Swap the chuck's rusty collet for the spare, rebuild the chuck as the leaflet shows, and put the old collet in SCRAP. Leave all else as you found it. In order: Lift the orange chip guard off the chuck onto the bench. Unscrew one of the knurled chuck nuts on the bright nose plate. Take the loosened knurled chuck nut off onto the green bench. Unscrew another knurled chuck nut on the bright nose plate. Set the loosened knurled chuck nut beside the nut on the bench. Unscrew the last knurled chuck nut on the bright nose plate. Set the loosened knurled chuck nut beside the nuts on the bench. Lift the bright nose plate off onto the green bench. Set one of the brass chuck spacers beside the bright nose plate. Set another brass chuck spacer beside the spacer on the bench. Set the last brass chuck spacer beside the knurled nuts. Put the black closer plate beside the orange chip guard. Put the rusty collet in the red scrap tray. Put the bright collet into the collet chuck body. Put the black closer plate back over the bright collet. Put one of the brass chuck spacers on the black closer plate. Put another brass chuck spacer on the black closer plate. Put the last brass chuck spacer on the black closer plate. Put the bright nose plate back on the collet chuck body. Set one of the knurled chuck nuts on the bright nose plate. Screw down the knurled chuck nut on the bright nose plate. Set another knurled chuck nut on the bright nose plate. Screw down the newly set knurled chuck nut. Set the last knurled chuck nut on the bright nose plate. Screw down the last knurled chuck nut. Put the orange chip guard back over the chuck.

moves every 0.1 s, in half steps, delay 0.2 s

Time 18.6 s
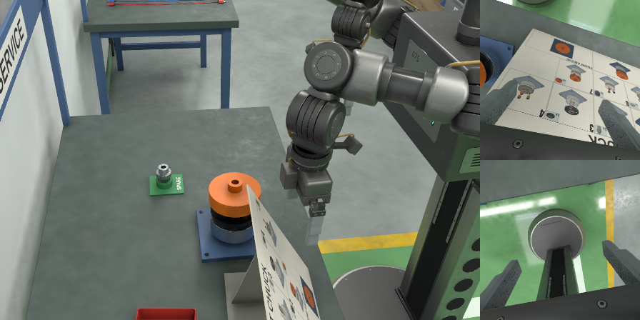C537 R567682549500600500480500598110e531610599 L531671429500600500520500402110e590599412

hold
R500496500 L500496500
R500488500e500488500 L500488500e500488500
R500474500e500474500 L500474500e500474500
R500462500e500462500 L502460501e500460500
R502452501e501454502 L502450501e501454502
R502448501e503450503 L502448501e501452502
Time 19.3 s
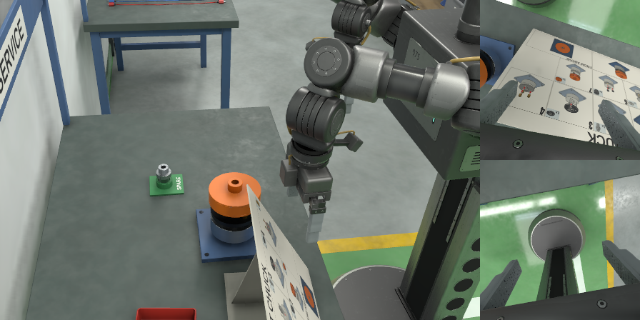C537 R567679549500600500480500598110e531608599 L530668428500600500520500402110e590597412

R500448500e503450503 L499448502e499454502
R499452502e500454500 L499452502e499454502
R499454502e500456500 L498454499e500454500
R500456500e500456500 L500456500e500454500
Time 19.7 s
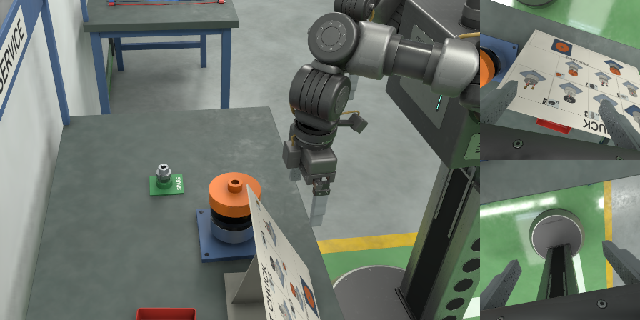C537 R567669549500600500480500598110e531598599 L531658429500600500520500402110e590587413

R500458500e501458498 L500458500e501458498
R502458501e501456498 L502458501e500458500
R502456501e500456500 L500456500e500456500
R500456500e500456500 L500456500e500456500
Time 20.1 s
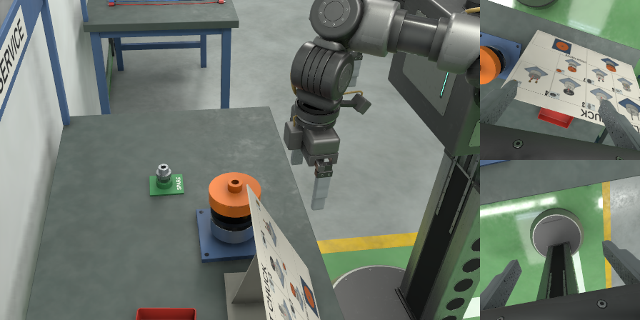C537 R567660549500600500480500598110e531589599 L531649429500600500520500402110e590578413

R500456500e498458499 L500456500e500456500
R500458500e500458500 L500456500e500456500
R500458500e500458500 L500458500e500458500
R500458500e500458500 L500458500e500458500
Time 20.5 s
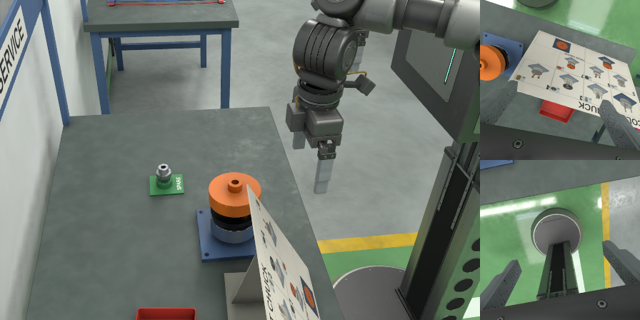C537 R567652549500600500480500598110e531580599 L531640428500600500520500402110e590570413

R500458500e498458499 L500460500e499460498
R500464500e497462497 L500464500e499460496
R500476500e495472495 L502476501e499468496
L502490501e499484498
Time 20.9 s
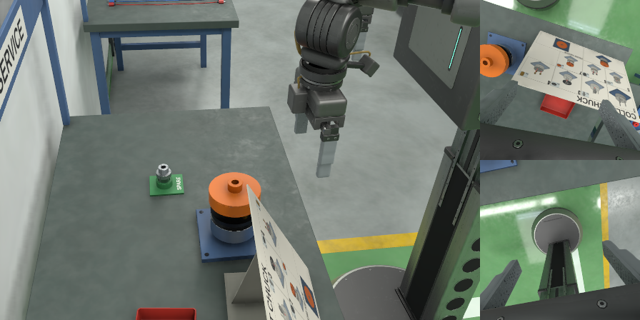C537 R567643549500600500480500598110e531572599 L531632428500600500520500402110e590561413

R500498500 L500498500
hold
hold
hold
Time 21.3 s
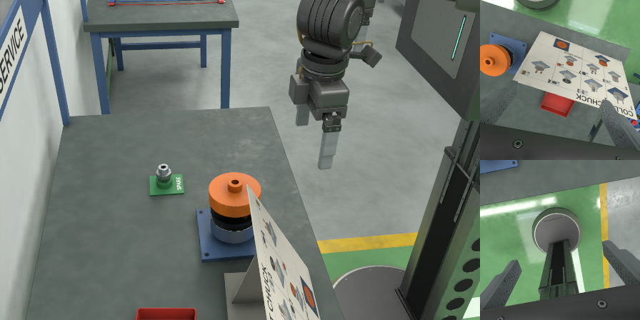C537 R567640549500600500480500598110e530568598 L531629428500600500520500402110e590557412

hold
B501500497
B505500486
B510500471
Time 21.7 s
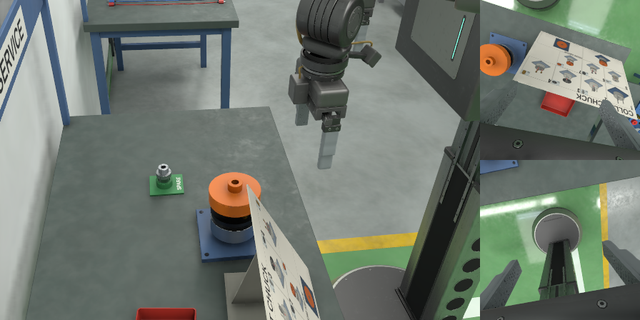C537 R567640549500600500480500598110e531568598 L531629429500600500520500402110e590557412

R495500505 L493500504 B514499457
B518499445
R495502507 L492500509 B522499437
B525499431
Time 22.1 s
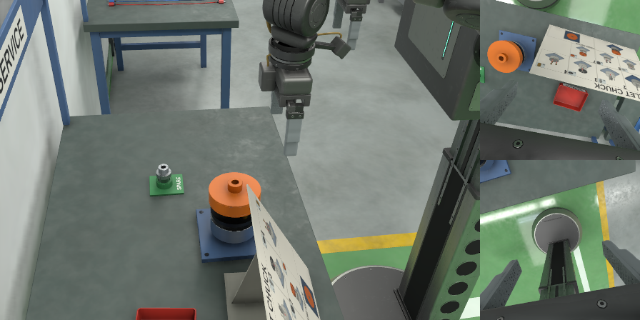C537 R564640556500600500490500600110e532568607 L516629439500600500510500400110e576557416

B525498429
L502498500 B524498428
L502498502 B522499434
R504498502 B521499442
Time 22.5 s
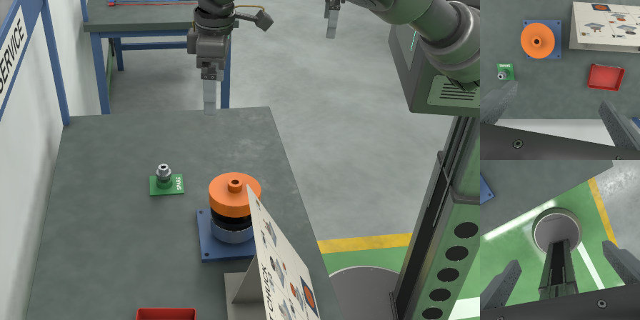C537 R559640570500600500509500600110e538568628 L490629465500600500491500400110e542557432

B517499451
B513499463
L503500495 B507500479
L506498490
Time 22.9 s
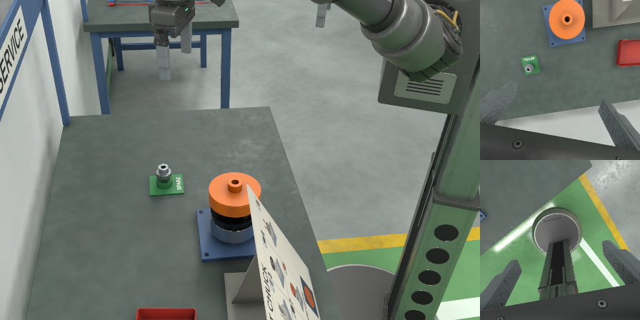C537 R557640586500600500528500596110e547568645 L469629496500600500472500404110e516557452

R504498491
hold
hold
hold
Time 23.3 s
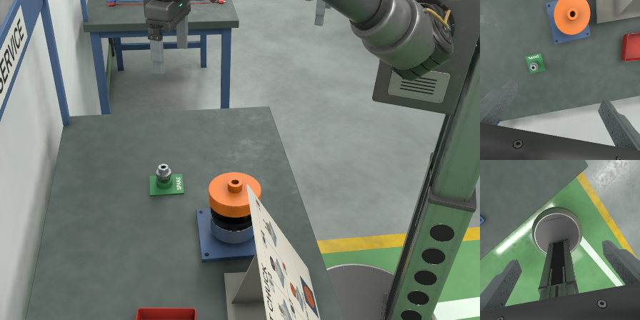C537 R557640587500600500530500595110e549568648 L467629498500600500470500405110e511557456

hold
hold
hold
hold
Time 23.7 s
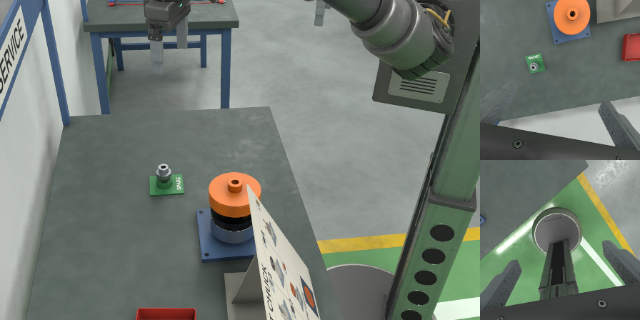C537 R557640587500600500530500595110e549568647 L467629499500600500470500405110e511557456

hold
hold
E504500
E523500
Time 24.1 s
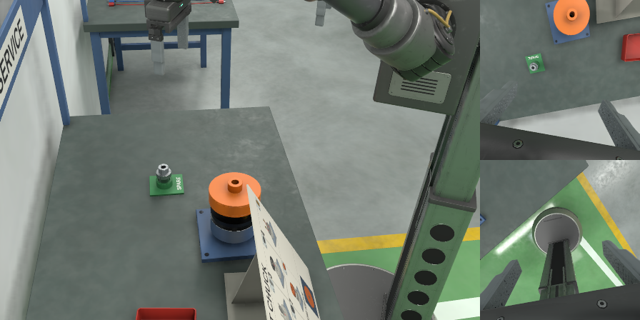C537 R557640586500600500530500595110e549568648 L467629498500600500470500405110e511557456

E554500
E588500
E610499
E615499
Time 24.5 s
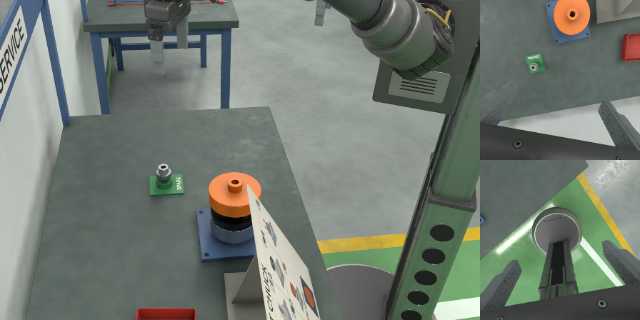C537 R557640587500600500530500595110e549568648 L467629499500600500470500405110e511557456

E601499
E571500
hold
hold
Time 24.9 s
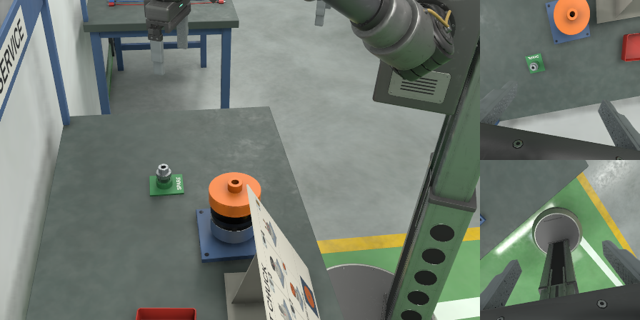C537 R557640587500600500530500595110e549568648 L467629498500600500470500405110e511557456

hold
hold
hold
hold
L503504499500504500460
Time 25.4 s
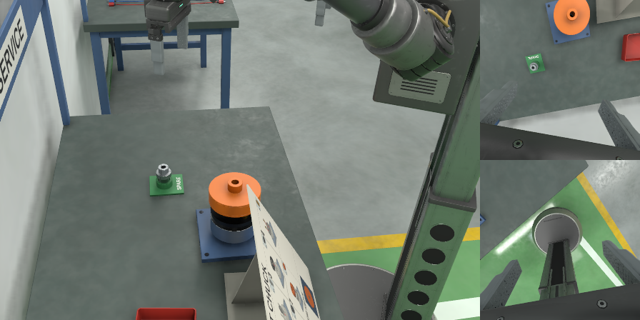C537 R557640587500600500530500595110e549568648 L467629498500600500470500405110e511557456

L513520495500530500460e511492487
L528542489500558500460e518490478
L538556485500578500460e514500467
L542564483500588500469e506516461
L542566483500592500500e501522461
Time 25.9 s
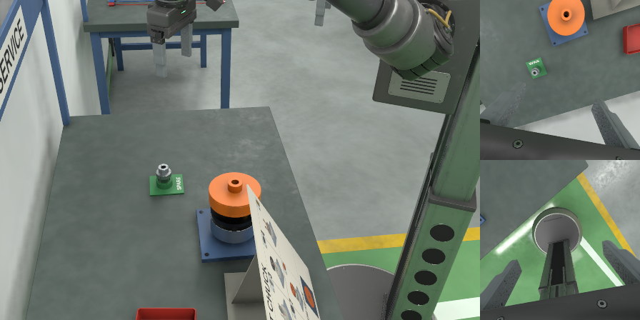C537 R557640587500600500530500595110e549568648 L470633498500600500452500412083e513556454

L542566483501590498500e500524464
L541566484501590498500e494538462
L543566485500592500500e490546462
L541568484500592500500e492542467
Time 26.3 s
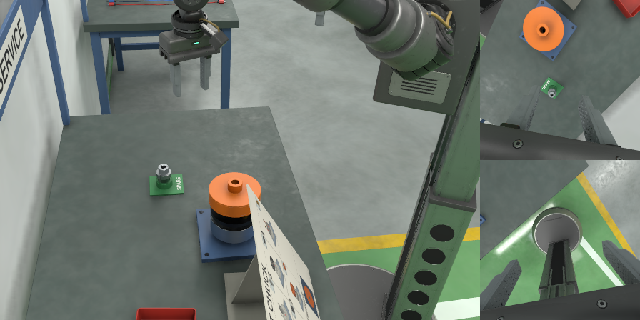C537 R557640587500600500530500595110e549568648 L478646494500600500410500456052e514560446

L541566484500592500500e492542471
L541568484500592500500
L541568484500592500500e488558470
L539568484501592498500e489558472
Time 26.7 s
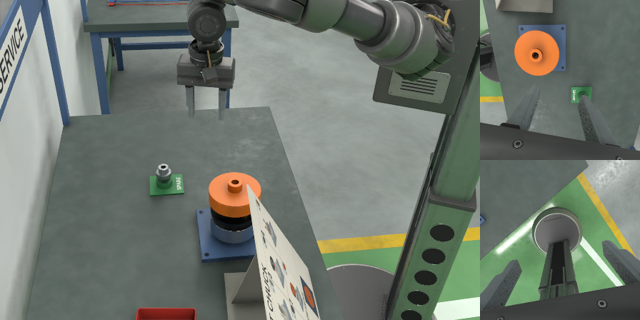C537 R557640587500600500530500595110e549568648 L486660491500600500402500518052e512568440

L538568485501592498500
L538568485500592500500e489556481
L536568486500590500500e488560483
L528562489500578500500
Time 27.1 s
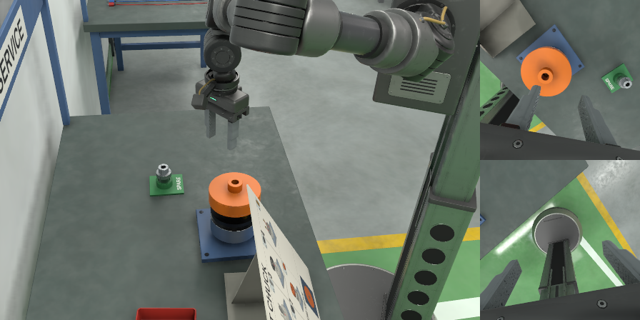C537 R557640587500600500530500595110e549568648 L494673488500600500432500574052e510579435

L519554494500562500500
L510532498502534501500
hold
L500500500500502500500
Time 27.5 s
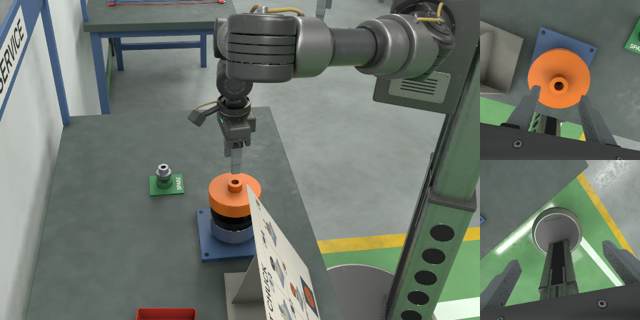C537 R557640587500600500530500595110e549568647 L499685486500600500476500597052e507589433

L500498500
hold
L502510501
L504530502e492532503
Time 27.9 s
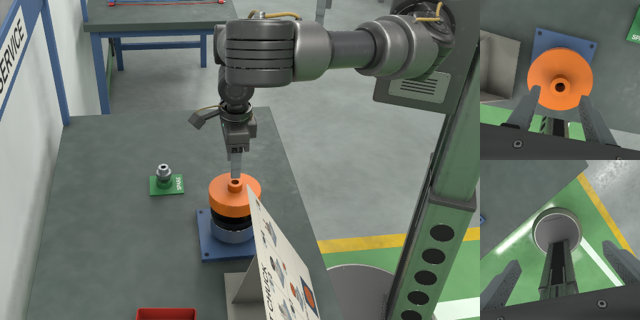C537 R557640587500600500530500595110e549568647 L500688486500600500486500599052e507591432

L504550502e489548499
L504562500
L504556500
L504540502
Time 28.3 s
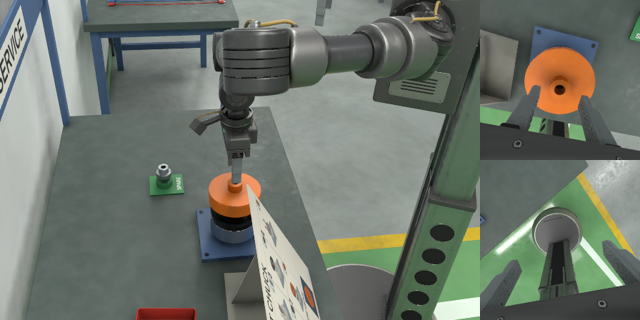C537 R557640587500600500530500595110e549568647 L501693486500600500486500599052e506596433

L501522503
hold
hold
hold
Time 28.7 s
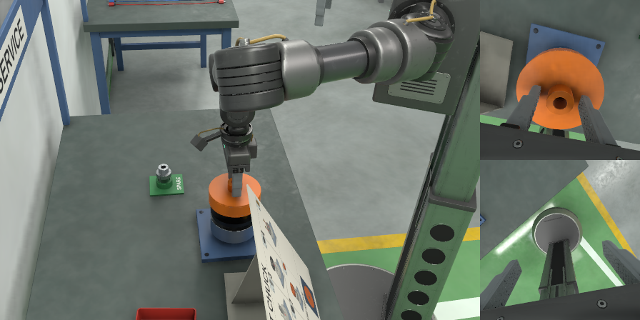C537 R557640587500600500530500595110e549568648 L501702486501600500486500599052e504602434

L500500500500500500460
L500500500500500500460
L500500500500500500460
L500498500500500500466
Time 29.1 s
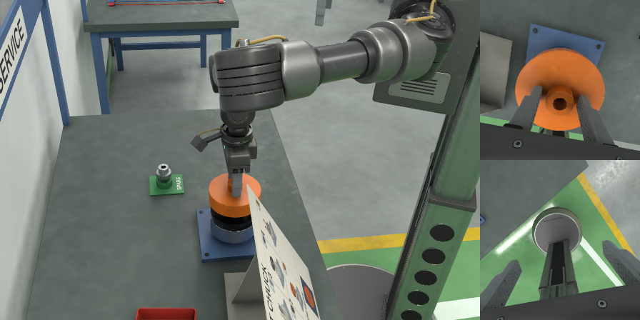C537 R557640587500600500530500595110e549568648 L501702486500600500486500599041e504602434

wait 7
L500496500
hold
hold
L500474500
L500450500
L502432501
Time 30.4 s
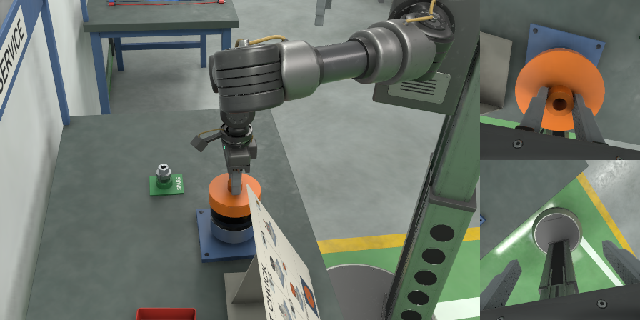C537 R557640587500600500530500595110e549568648 L501702486500600500486500599033e504602434

L505430509
L507446539e488456534
L509472571
L511506595
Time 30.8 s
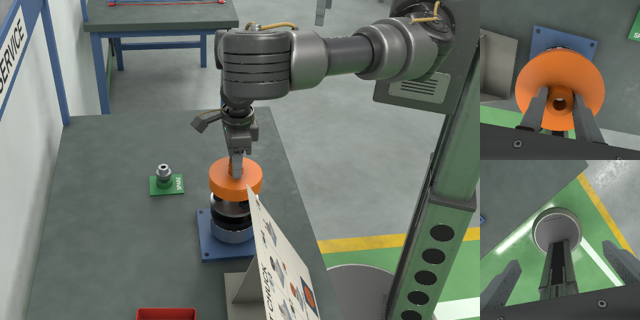C537 R557640587500600500530500595110e549568648 L501690487500600500486500599033e506595432

L512528602
L513540605
L515542601e462526619
L515542601
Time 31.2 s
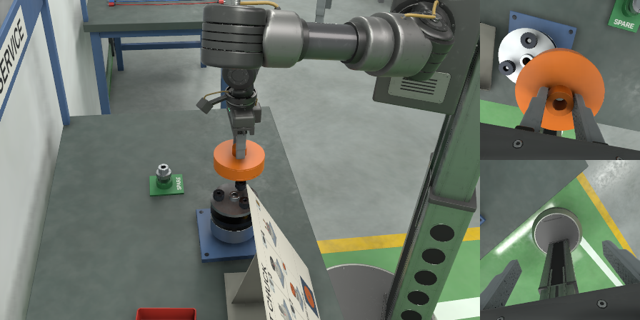C537 R557640587500600500530500595110e549568647 L503690503500600499486501599033e498593450

L515542601
L515542601
L515540601
L514542603e500534609
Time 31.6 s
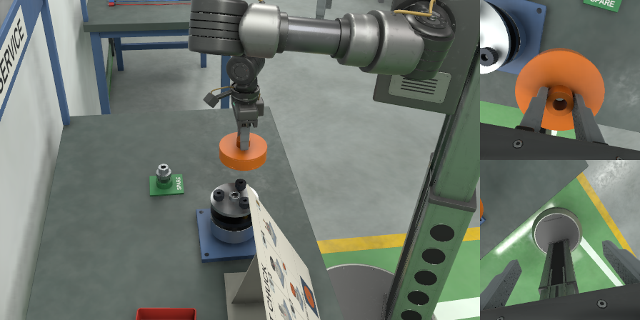C537 R557640587500600500530500595110e549568647 L506700526501600499486501599033e491599474

L515542601
L515542601
L515542601
L513546596
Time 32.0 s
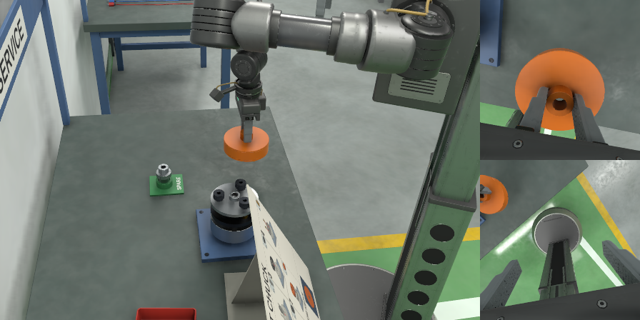C537 R557640587500600500530500595110e549568647 L509707544501600499486501599033e491606495

L511556590
L509568564
L506576538e523556545
L500562513
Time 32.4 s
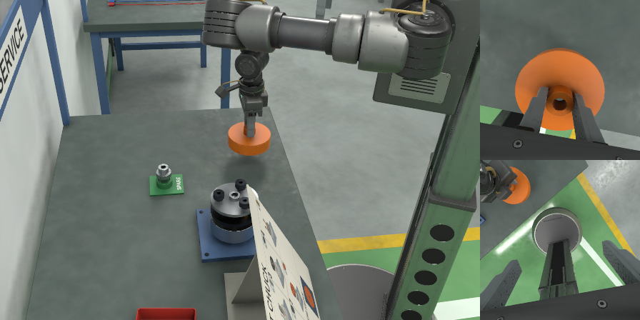C537 R557640587500600500530500595110e549568647 L512719565501600499486501599033e495616514

L499540502
L499518497
hold
L500500500
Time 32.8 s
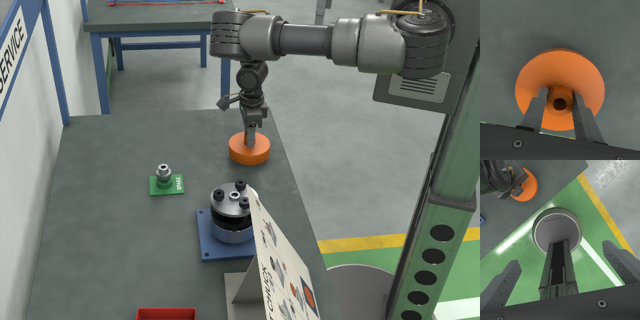C537 R557640587500600500530500595110e549568647 L512730569501600500486500599033e499625520

hold
hold
hold
hold
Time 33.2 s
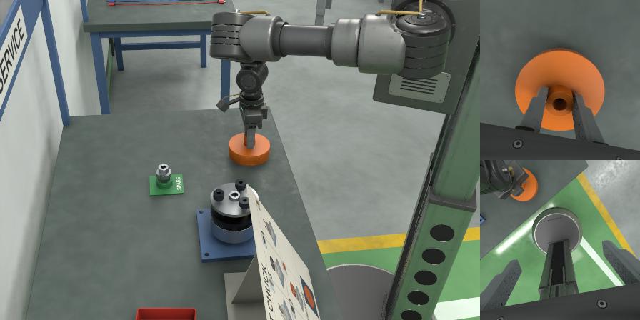C537 R557640587500600500530500595110e549568647 L512730569500600500486500599033e499626520

L501500498
hold
hold
hold
L500500500500500500519
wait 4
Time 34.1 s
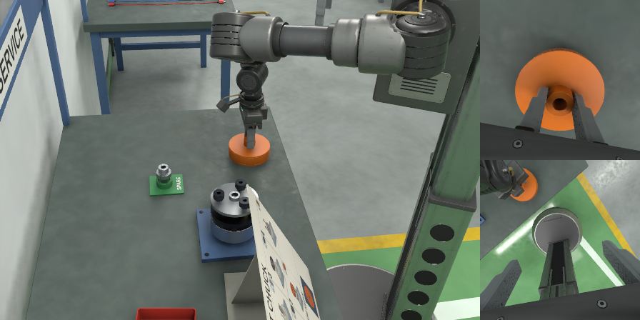C537 R557640587500600500530500595110e549568647 L512730568500600500486500599038e499626520

hold
L500484500500502500484
L500458500500506500500
L498438486500528500500
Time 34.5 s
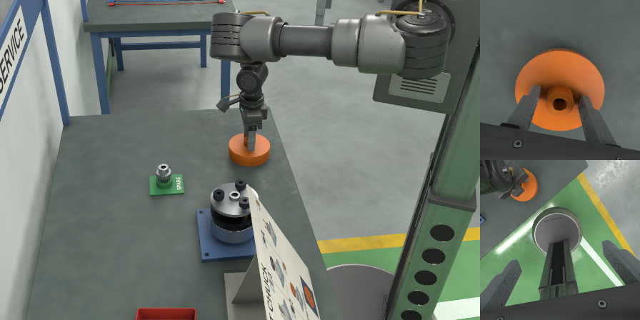C537 R557640587500600500530500595110e549568647 L512730568500600500486500599052e499626520

L497432465500560500500
L493442441500584500500
L491462422500590500500e480436446
L490474411500594500500e481448435
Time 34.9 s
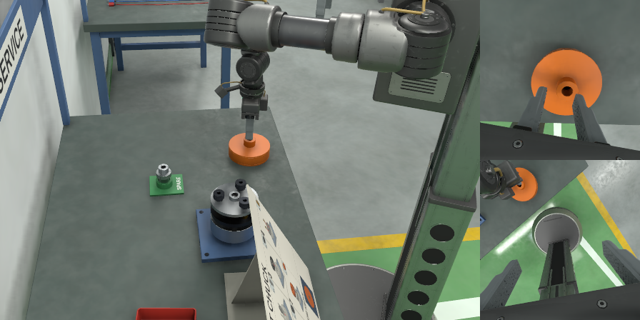C537 R557640587500600500530500595110e549568647 L512720566500600500506500600036e496617517

L491478409500594500500e483456429
L491478409498594499500e483478416
L490478411498592499500e485484408
L491478409500594500500
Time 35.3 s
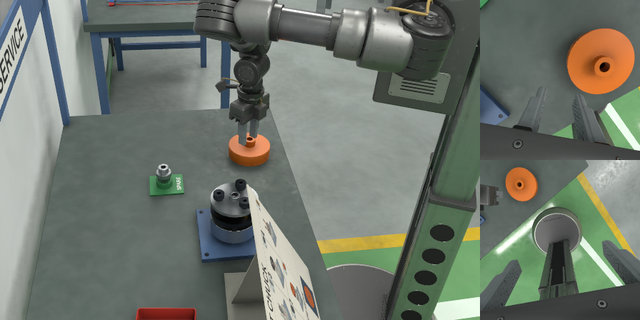C537 R557640587500600500530500595110e549568648 L510713547499600500571500571036e492606505

L491478409500594500500e495488402
L490480411498594499500e499492402
L490480411498594499500e505490395
L490478411500594500500e512496390
